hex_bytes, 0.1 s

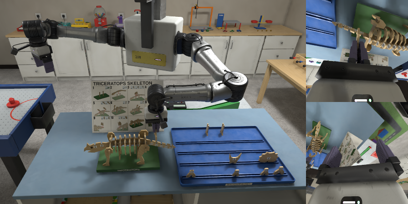R -514 393 935, 0 100 0, -73 0 69, 94. L 15 609 742, 0 100 1, -99 1 -12, 5. Base. Camera 813, 0 53 84, 100 0 0

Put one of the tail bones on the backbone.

8008008008008008000007F582B8738057FD82DFFF800800800
